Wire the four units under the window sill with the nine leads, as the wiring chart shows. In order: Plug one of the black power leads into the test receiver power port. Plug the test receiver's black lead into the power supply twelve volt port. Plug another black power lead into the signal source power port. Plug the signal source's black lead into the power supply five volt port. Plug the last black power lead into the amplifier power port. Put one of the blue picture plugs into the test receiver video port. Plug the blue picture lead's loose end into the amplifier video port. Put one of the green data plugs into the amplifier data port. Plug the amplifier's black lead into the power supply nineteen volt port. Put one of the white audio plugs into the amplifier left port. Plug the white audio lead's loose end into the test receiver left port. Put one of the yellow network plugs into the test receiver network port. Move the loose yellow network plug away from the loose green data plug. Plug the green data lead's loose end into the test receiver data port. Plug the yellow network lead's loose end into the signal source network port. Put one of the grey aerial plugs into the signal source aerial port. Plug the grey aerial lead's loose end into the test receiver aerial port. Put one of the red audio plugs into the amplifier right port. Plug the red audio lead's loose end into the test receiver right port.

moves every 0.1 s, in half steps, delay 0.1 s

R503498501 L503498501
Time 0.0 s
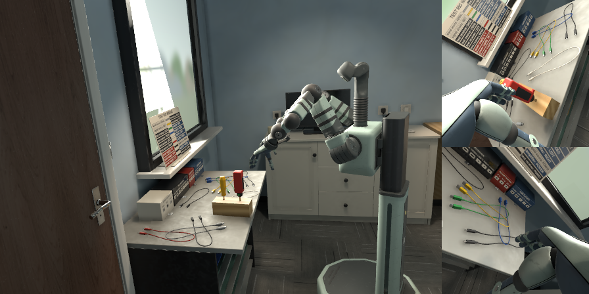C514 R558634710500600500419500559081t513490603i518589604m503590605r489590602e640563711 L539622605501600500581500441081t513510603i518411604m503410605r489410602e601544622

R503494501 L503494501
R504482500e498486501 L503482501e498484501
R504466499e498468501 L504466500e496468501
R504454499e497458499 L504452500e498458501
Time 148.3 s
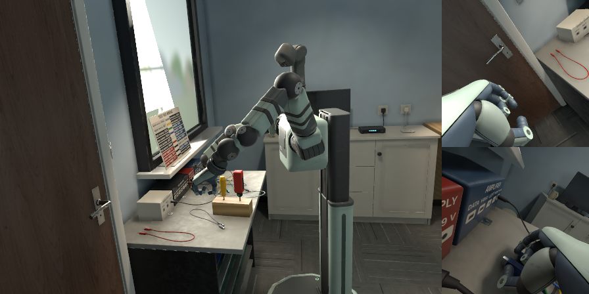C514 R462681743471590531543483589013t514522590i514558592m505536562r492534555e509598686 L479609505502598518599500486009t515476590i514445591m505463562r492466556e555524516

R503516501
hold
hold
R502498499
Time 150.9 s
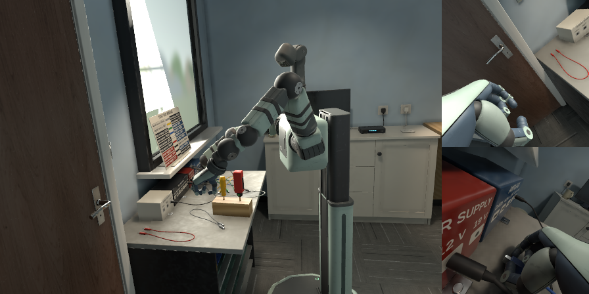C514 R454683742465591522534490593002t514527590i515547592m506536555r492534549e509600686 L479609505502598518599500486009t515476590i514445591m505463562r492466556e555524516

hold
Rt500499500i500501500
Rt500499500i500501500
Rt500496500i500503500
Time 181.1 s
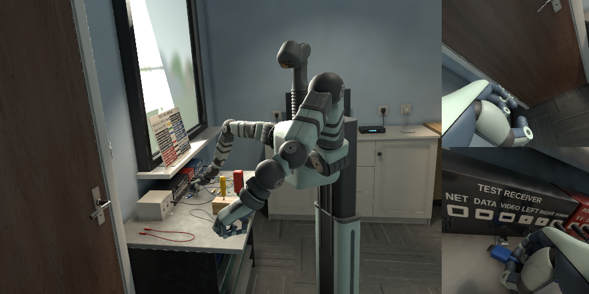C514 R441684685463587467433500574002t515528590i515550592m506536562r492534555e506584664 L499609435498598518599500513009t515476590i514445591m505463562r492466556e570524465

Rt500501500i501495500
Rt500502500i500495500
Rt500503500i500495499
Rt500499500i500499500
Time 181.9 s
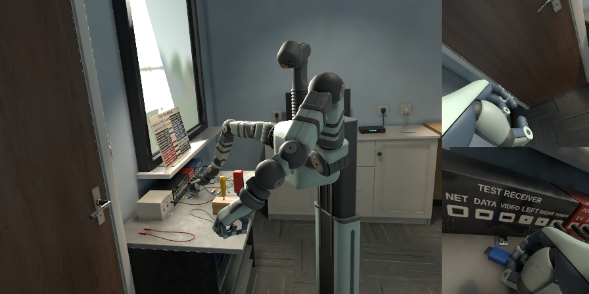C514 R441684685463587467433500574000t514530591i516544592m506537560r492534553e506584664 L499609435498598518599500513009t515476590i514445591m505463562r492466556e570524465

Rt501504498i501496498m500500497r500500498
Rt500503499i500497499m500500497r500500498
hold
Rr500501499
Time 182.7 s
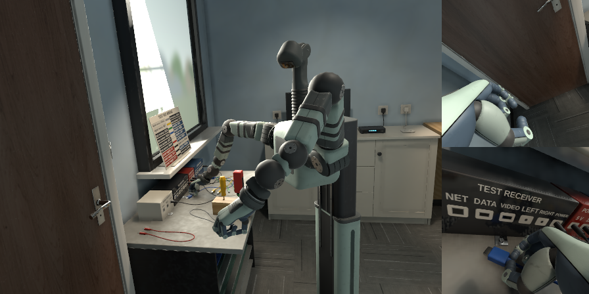C514 R441684685463587467433500574000t514530591i516544592m506537557r492535551e506584664 L499609435498598518599500513009t515476590i514445591m505463562r492466556e570524465

hold
hold
hold
Rt500502499i500499499
Rt500501500i500499500
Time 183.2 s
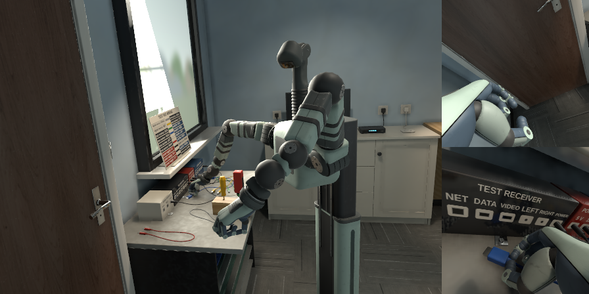C514 R441684685463587467433500574000t514530591i516544592m506537557r492535551e506584664 L499609435498598518599500513009t515476590i514445591m505463562r492466556e570524465

Rt500499500i500501500
hold
Rt500498500i500502500
Rt500498500i500502500
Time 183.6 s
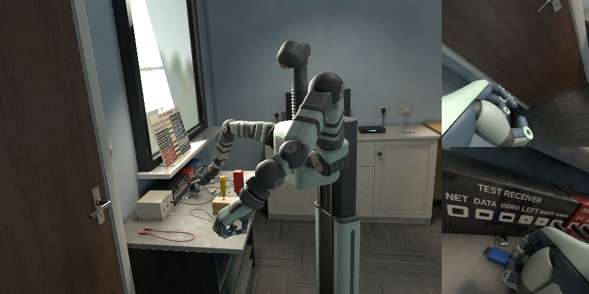C514 R441684685463587467433500574000t514529591i516545592m506537557r492535551e506584664 L499609435498598518599500513009t515476590i514445591m505463562r492466556e570524465

Rt500495500i499507500m500500502r500500501
Rt500494500i499508499m500500504r500499503
Rt500496500m500500504r500499504
Rt500499500m500500503
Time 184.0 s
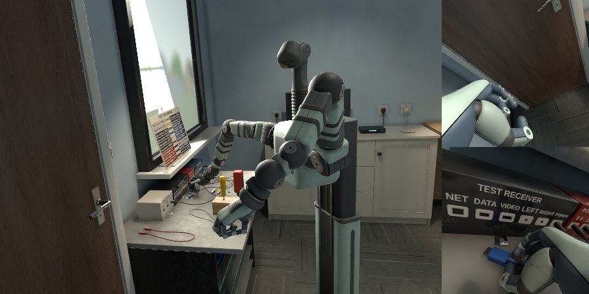C514 R441684685463587467433500574008t514524591i515552592m506536559r492534552e506584664 L499609435498598518599500513009t515476590i514445591m505463562r492466556e570524465

Rt500501500i499501500m500500502r500500502
hold
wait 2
R503502497498494501500i500501500
R503506492498488501500t500502500i500498500
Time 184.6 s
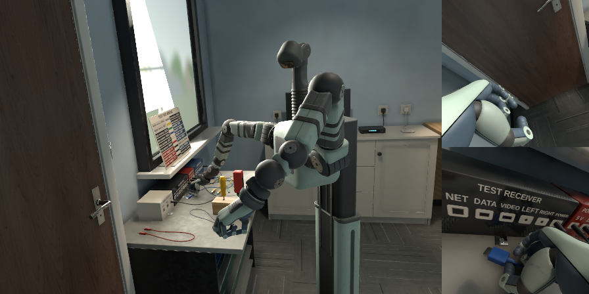C514 R441684685463587467433500574009t514524591i515554592m506536562r492534555e506584664 L499609435498598518599500513009t515476590i514445591m505463562r492466556e570524465

R502504495498490501500t501505500i501495500
hold
Rt500500499i500499500
Rt500502498i500497498
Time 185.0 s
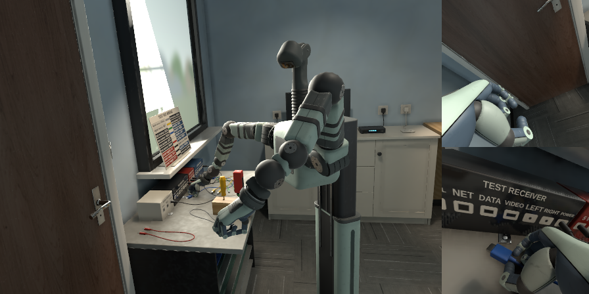C514 R441685684465586464428500570006t514526592i515552592m506536562r492534555e506587664 L499609435498598518599500513009t515476590i514445591m505463562r492466556e570524465

Rt501504497i501495497m500500498r500500498
Rt501505497i501494497m500500497
Rt501506497r500500498
Rm500500497r500500498
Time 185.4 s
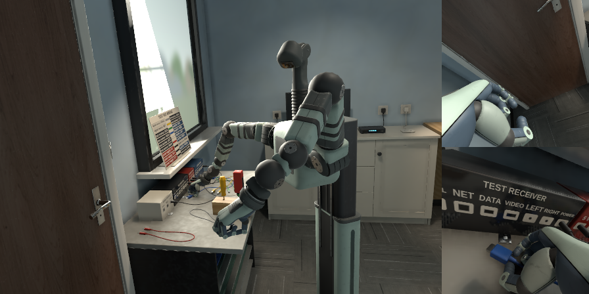C514 R441685684465586464428500570006t515525590i515552592m506536560r492534553e506587664 L499609435498598518599500513009t515476590i514445591m505463562r492466556e570524465

Rm500500497r500500498
Rr500500498
Rm500500497r500500498
hold
Rm500500498r500500498
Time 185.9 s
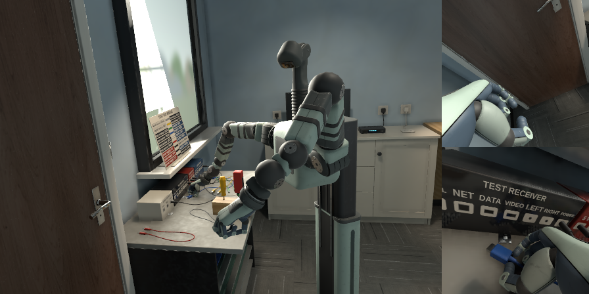C514 R441685684465586464428500570006t515525590i515552592m506536555r492534550e506587664 L499609435498598518599500513009t515476590i514445591m505463562r492466556e570524465

hold
Rm500501498r500501498
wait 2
Rt500503499i500497499
Rt499500500i500499500m500499501r500499501
Rt500499500i500501500
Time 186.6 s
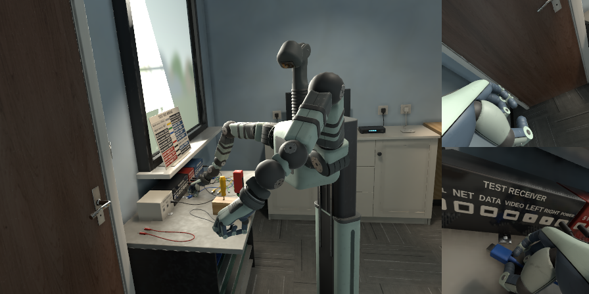C514 R441685684465586464428500570007t515525591i515552592m506537553r492535548e506587664 L499609435498598518599500513009t515476590i514445591m505463562r492466556e570524465

hold
Rt500498500i500502500
Ri500503500m500500503r500500502
Rt500499500m500500505r500500504
Rm500500505r500499505
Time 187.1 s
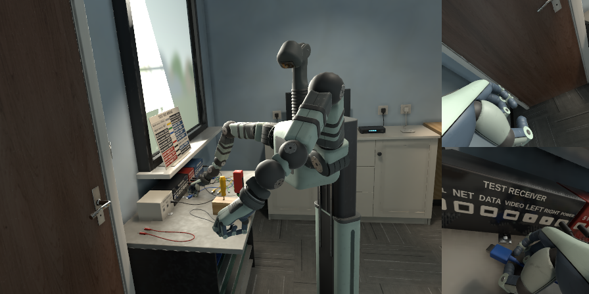C514 R441685684465586464428500570009t515524590i515554592m506536554r492534549e506587664 L499609435498598518599500513009t515476590i514445591m505463562r492466556e570524465

Rm500500505r500500504
R504498500m499500504r500500503
R505498502
hold
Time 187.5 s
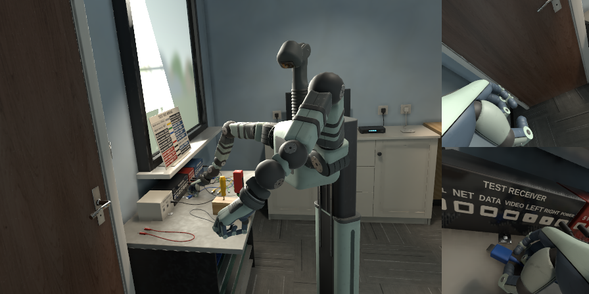C514 R441685684465586464428500570010t515523590i515555592m506536561r492534554e506587664 L499609435498598518599500513009t515476590i514445591m505463562r492466556e570524465

hold
Rt500502500i500498500
Rt500505500i500495500
Ri500495500
Ri501494500
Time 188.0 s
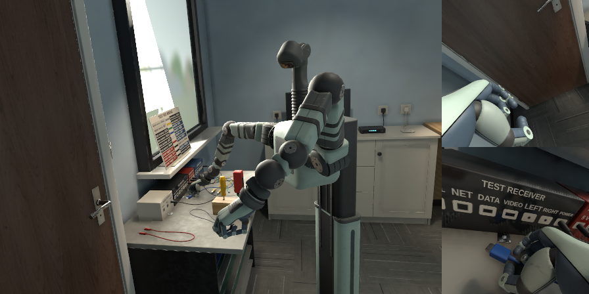C514 R442685685465586464428500570006t515526590i515553592m505536562r492534555e507587664 L499609435498598518599500513009t515476590i514445591m505463562r492466556e570524465

Ri501494500
Rt500501500i501494500
Rt500501500i501494499
Rt500503500i501494499
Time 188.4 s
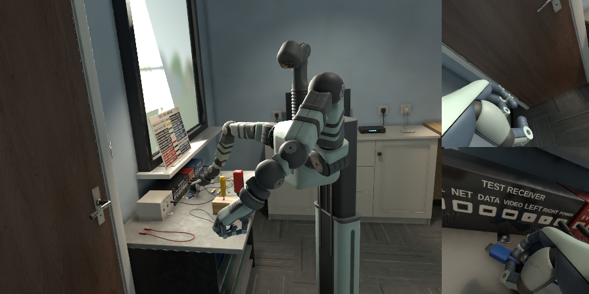C514 R442685685465586464428500570000t515529591i516546592m505536562r492534555e507587664 L499609435498598518599500513009t515476590i514445591m505463562r492466556e570524465

Rt500499500i500499499
Rt500503498i500497498
Rt501506497i501494496m501500498r500500497
Rt501507497i501493496m501500497
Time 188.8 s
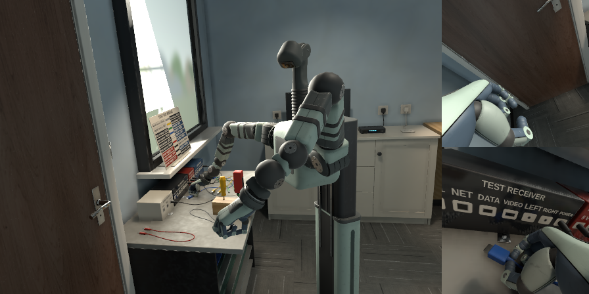C514 R442685685465586464428500570000t515529590i516544592m505536562r492534555e507587664 L499609435498598518599500513009t515476590i514445591m505463562r492466556e570524465

hold
Rm500500497r500500498
Rm500500497r500500498
Rr500500498
Rm500500497r500500498
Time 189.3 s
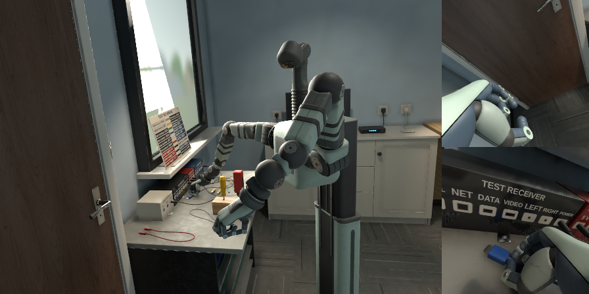C514 R442685685465586464428500570000t515529590i516544592m506536556r492534550e507587664 L499609435498598518599500513009t515476590i514445591m505463562r492466556e570524465

hold
Rm500500497r500500498
hold
hold
Rm500501499r500501499
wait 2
R502488499t500507497r500501499
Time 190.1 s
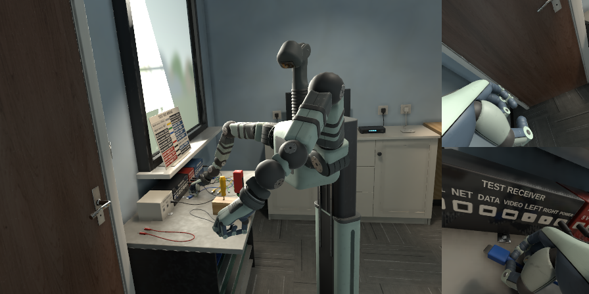C514 R442685685465586464428500570000t515529590i516544592m506537553r492535548e507587664 L499609435498598518599500513009t515476590i514445591m505463562r492466556e570524465

R504478499
R509468496t501507497
R514460497
R516456496
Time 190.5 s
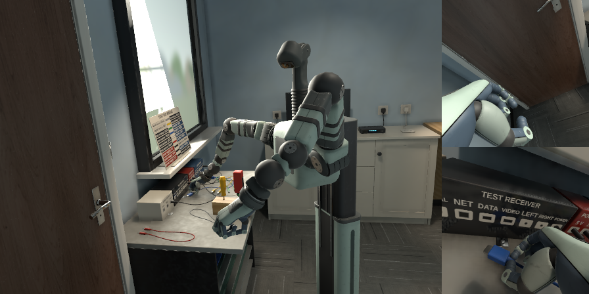C514 R443680684465586464429500570000t515529590i516544592m506537553r492536547e508582665 L499609435498598518599500513009t515476590i514445591m505463562r492466556e570524465

R516460496
R512474497
hold
hold
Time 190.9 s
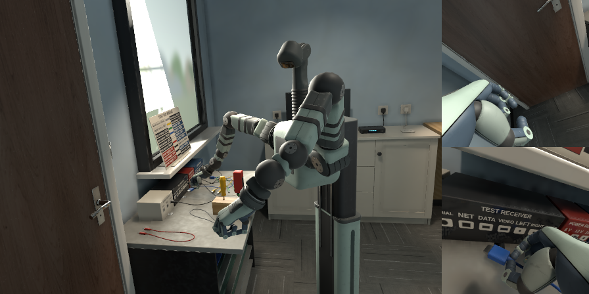C514 R445674683465586464428500570000t515529590i516544592m506537553r492536547e508574665 L499609435498598518599500513009t515476590i514445591m505463562r492466556e570524465

hold
R504498499500520500500
R504498499499542503500
R502496495499556503500e499484496
R502498495499564503500
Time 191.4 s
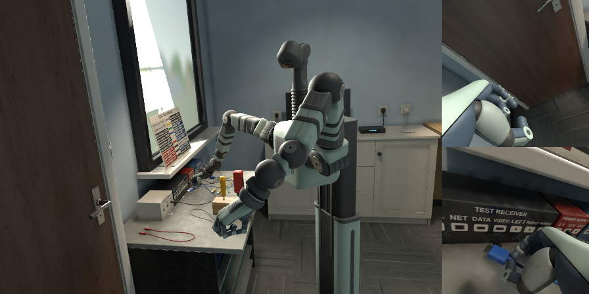C514 R445674684459586469440500580000t515529590i516544592m506537553r492536547e508572664 L499609435498598517599500513009t515476590i514445591m505463562r492466556e570524465

R501498493499566503500
R500500494499564503500
R499500496500564504500
R497498499501564504500
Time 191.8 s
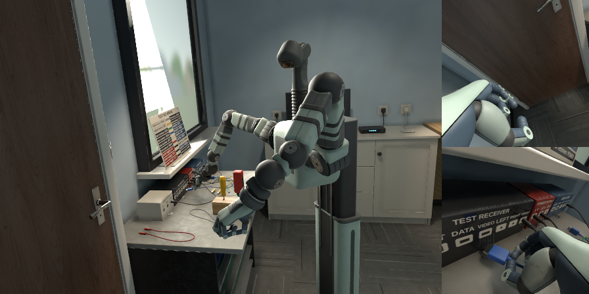C514 R444674683447585491485501599000t515529590i516544592m506537553r492536547e507573664 L499609435498598518599500513009t515476590i514445591m505463562r492466556e570524465

R495502498501554502500
R492506497501540502500
R497504497500520500500
hold
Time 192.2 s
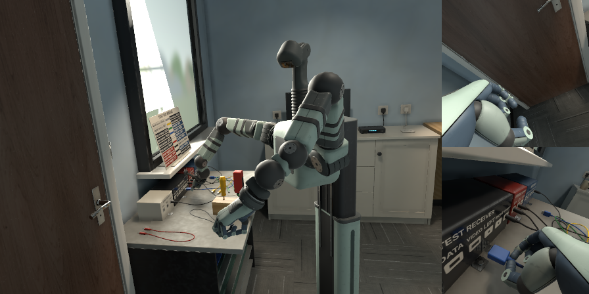C514 R443675684446583513524501597000t515529590i516544592m506537553r492536547e498580656 L499609435498598518599500513009t515476590i514445591m505463562r492466556e570524465

R503498501500502500500
hold
hold
R494500500499500498500
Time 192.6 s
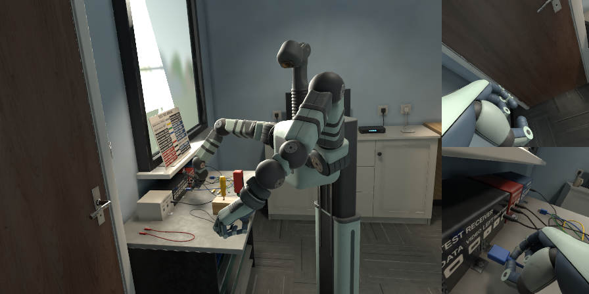C514 R443675684447583515528501596000t515529590i516544592m506537553r492536547e497581654 L499609435498598518599500513009t515476590i514445591m505463562r492466556e570524465

R487502501497500497500
R487500499
R490498502499500498500
R494498502
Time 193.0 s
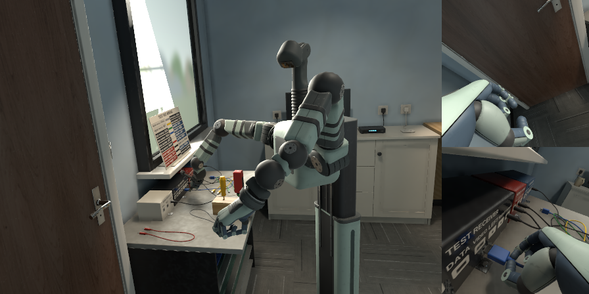C514 R440675684448584513528502596000t515529590i516544592m506537553r492536547e495581652 L499609435498598518599500513009t515476590i514445591m505463562r492466556e570524465

hold
hold
hold
R500498500
R498496501
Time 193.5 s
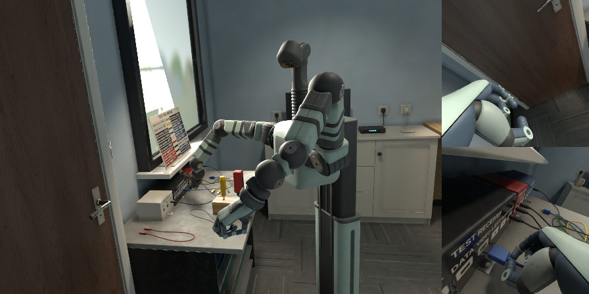C514 R439675684449585513528502596000t515529590i516544592m506537553r492536547e495582652 L499609435498598518599500513009t515476590i514445591m505463562r492466556e570524465

R496496500
R496498500501500502500
R496498501
R496498501
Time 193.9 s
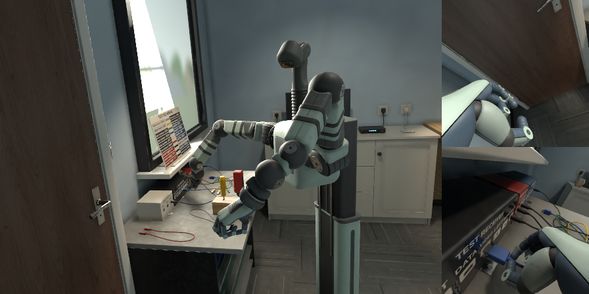C514 R438675684448584514528501596000t514529590i516544592m506537553r492536547e494582651 L499609435498598518599500513009t515476590i514445591m505463562r492466556e570524465

R496498500
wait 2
R498498501
Rt502508496i502492495
R494498500500502500500t502510495i502490494
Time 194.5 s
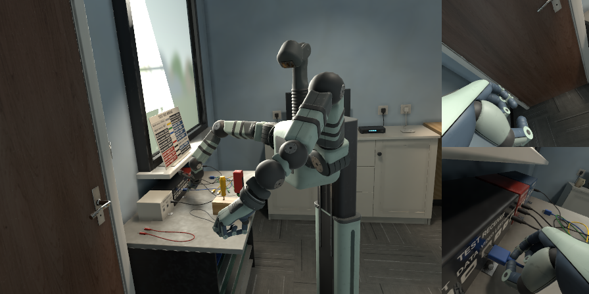C514 R438675684448584514528501596000t514529590i516544592m506537553r492536547e494582651 L499609435498598518599500513009t515476590i514445591m505463562r492466556e570524465

R489496500499502498500
R485496500
R482496499
R478494498
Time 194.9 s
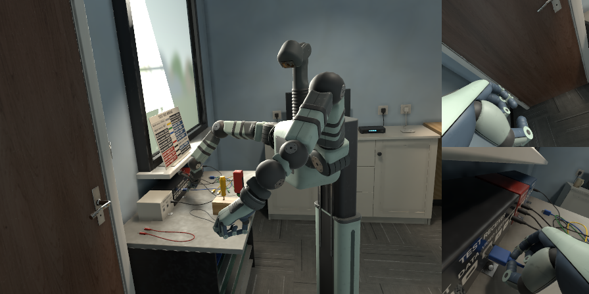C514 R437675685450585514529501596000t513530590i516544592m506537553r492536547e493583650 L499609435498598518599500513009t515476590i514445591m505463562r492466556e570524465

R475494497
R475496497
R475494497
hold
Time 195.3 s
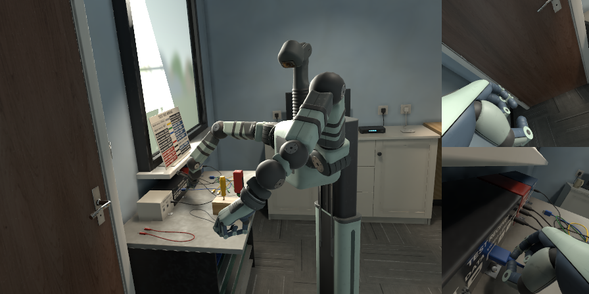C514 R436675685450586514529501596000t513530590i516544592m506537553r492536547e492583648 L499609435498598518599500512009t515476590i514445591m505463562r492466556e570524464

hold
hold
R486496497
R495498498
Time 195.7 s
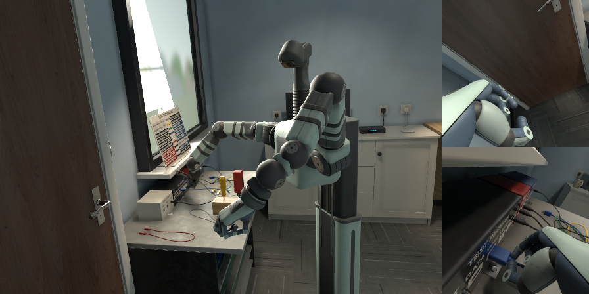C514 R436675685450586514529501596000t513530590i516544592m506537553r492536547e492583648 L500609435498598518599500513009t515476590i514445591m505463562r492466556e570524464

R495498498t502506497i501494496m500500502r500500502
R495498498t502499499i500503498m500499506r500499504
Rt501495501i499510500m499500506r500499506
R495496498t501493501i499510500m500500504r500500505
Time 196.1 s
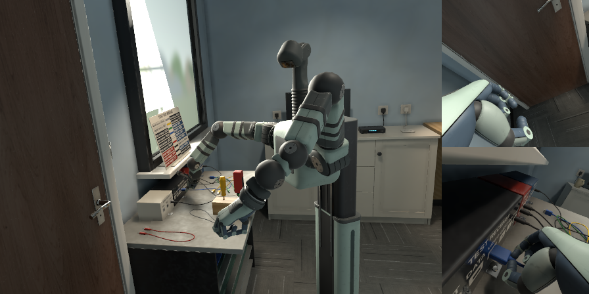C514 R436675684449585514528501596000t514530589i516546591m506537556r492535550e493583649 L499609435498598518599500513009t515476590i514445591m505463562r492466556e570524464

Rt501493502i499510501m500500502r500499505
Rt502493501i499507500m500500502
Ri499502500m500500504
Rt503495502i500499500
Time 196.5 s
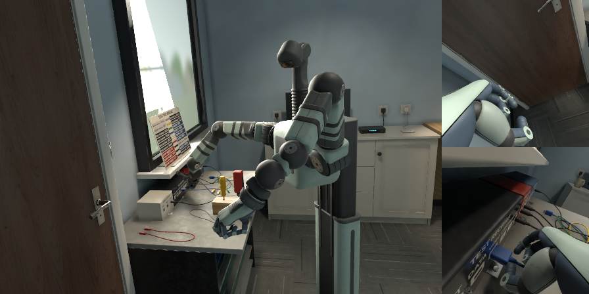C514 R435675684449585514528502596011t514523590i514557591m505537561r492534555e493583649 L499609435498598518599500513009t515476590i514445591m505463562r492466556e570524465

Rt501499501i500497500m500500502
R504496500t499502500
R516486498
R526476496
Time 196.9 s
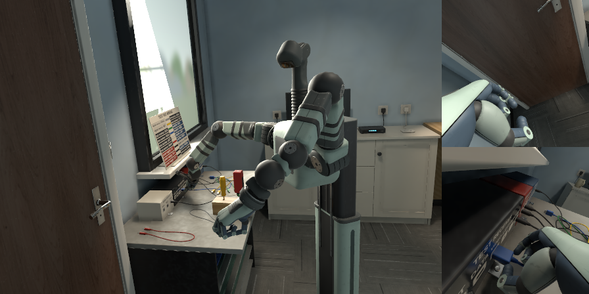C514 R435674684449585514528502596011t515522591i515555591m505537562r492534556e493583649 L499609435498598518599500513009t515476590i514445591m505463562r492466556e570524465

R533468496t500501500
R534462493
R544450491
R550440491
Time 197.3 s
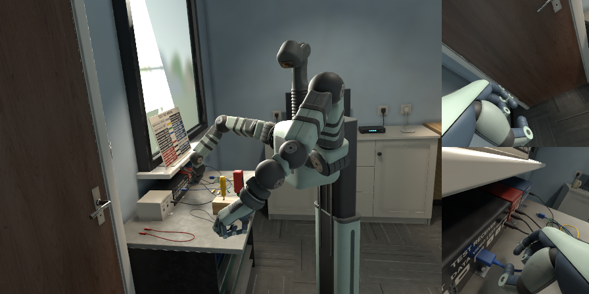C514 R442667683449585514528502596009t514524591i515555591m505537562r492534556e498577655 L499609435498598518599500513009t515476590i514445591m505463562r492466556e570524465

R546444492
R536456494
R520476496
hold
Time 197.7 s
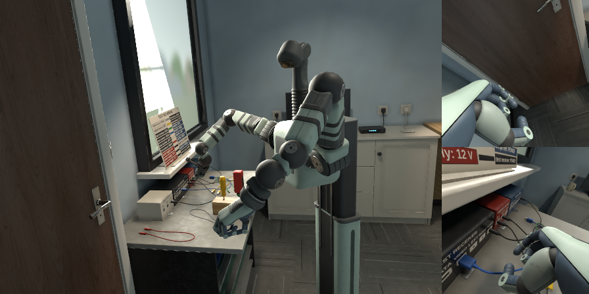C514 R451656681449585513528502596009t514524591i515555591m505537562r492534556e508571664 L499609435498598518599500513009t515476590i514445591m505463562r492466556e570524465

hold
hold
hold
B498496500
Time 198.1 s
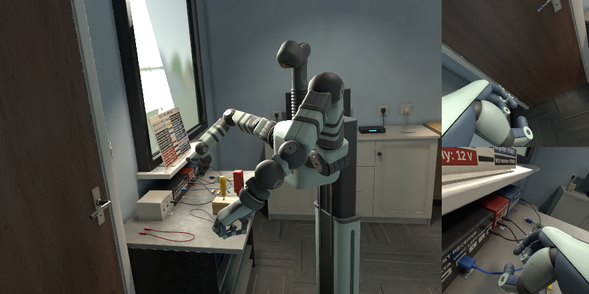C514 R451656681449585514528502596009t514524591i515555591m505537562r492534556e508571664 L499609435498598518599500513009t515476590i514445591m505463562r492466556e570524465

B493488500
B488480500
B484472500
B480465500
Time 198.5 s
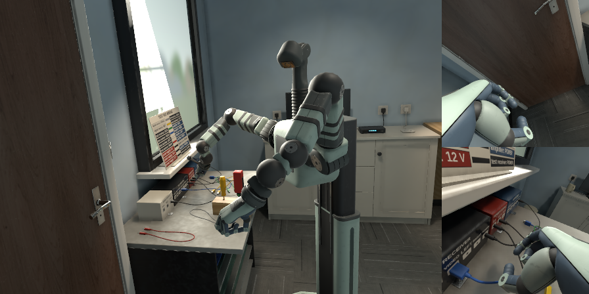C514 R453656689449585514528501596009t514524591i515555591m505537562r492534556e511571674 L501610443498598518599500513009t515476590i514445591m505463562r492466556e572523474

B475459500
B472454500
B470449500
B468445500
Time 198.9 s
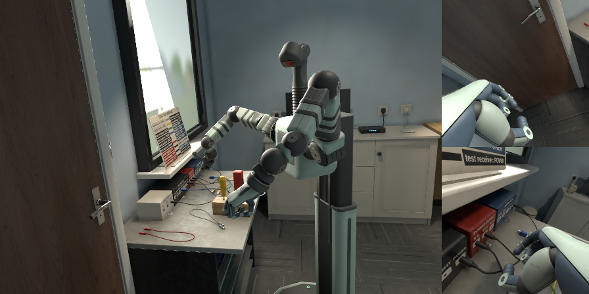C514 R458656709449585514528501596009t514524591i515555591m505537562r492534556e515571690 L506609463498598518599500513009t515476590i514445591m505463562r492466556e576524490

B467443499
B465441499
B465442500
B467444500
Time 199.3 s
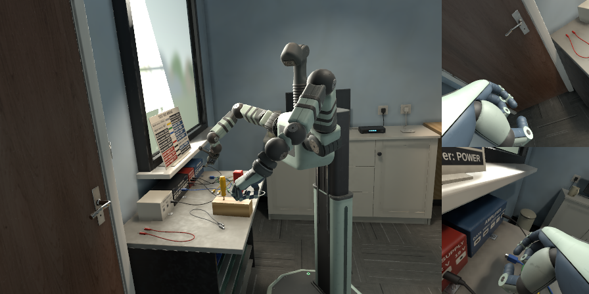C514 R466657742449585513528502596009t514524591i515555591m505537562r492534556e523571725 L513609496498598517599500512009t515476590i514445591m505463562r492466556e584524525

B468445500
B470450500
B473454500
R503496497 B477459500
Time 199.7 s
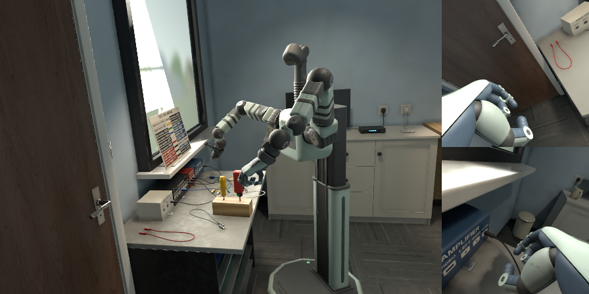C514 R471657766449585513529502596009t514524591i515555591m505537562r492534556e528571745 L519609520498598517599500512009t515476590i514445591m505463562r492466556e589524546

B480466500
B484473500
B489481500
B493488500
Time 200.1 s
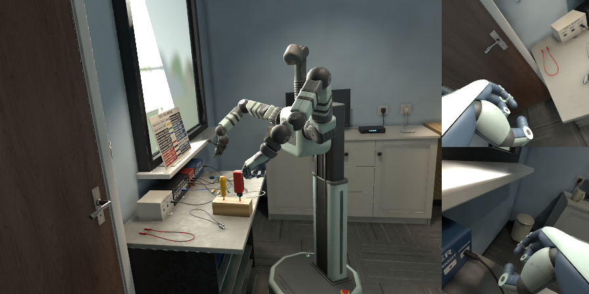C514 R475657782449585514528502596009t514524591i515555591m505537562r492534556e532571763 L523609535498598517599500512009t515476590i514445591m505463562r492466556e593524563

hold
hold
hold
hold
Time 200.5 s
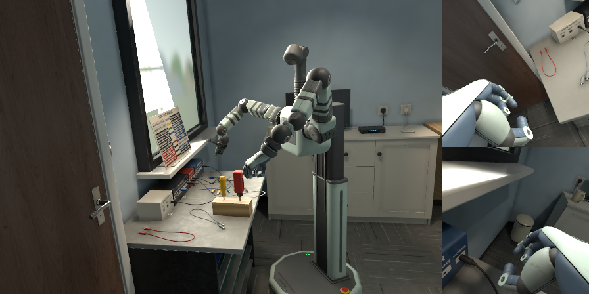C514 R475656783449585514528501596009t514524591i515555591m505537562r492534556e533571766 L523610537498598518599500512009t515476590i514445591m505463562r492466556e594524566

hold
hold
hold
hold
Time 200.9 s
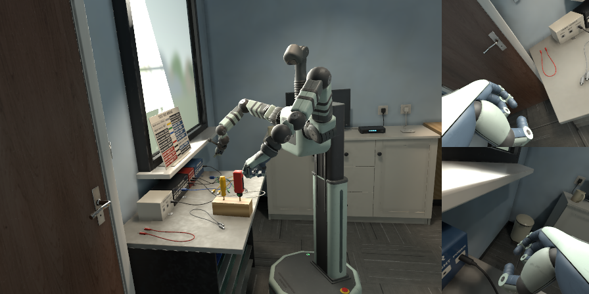C514 R476656783449585514529502596009t514524591i515555591m505537562r492534556e533571766 L523609537498598517599500512009t515476590i514445591m505463562r492466556e594524567

R519496482500498500500e499490496
R535496462500496500500e490478487
R529508439501494497500e454468450
R519524417500494496500e422472413
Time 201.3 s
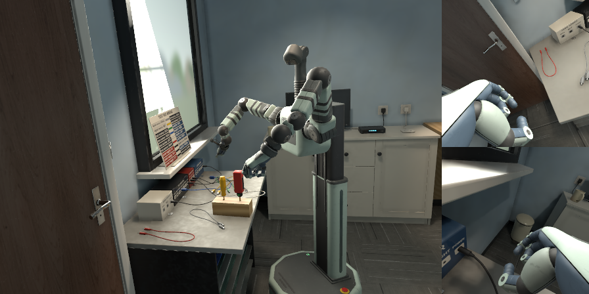C514 R480656778449585513527502596009t514524591i515555591m505537562r492534556e532569765 L523609537498598518599500512009t515476590i514445591m505463562r492466556e594524567

R504538408500494496500e419496405
R495548412501494497500
R492560426499496498500 L503498501
R492564443499498498500
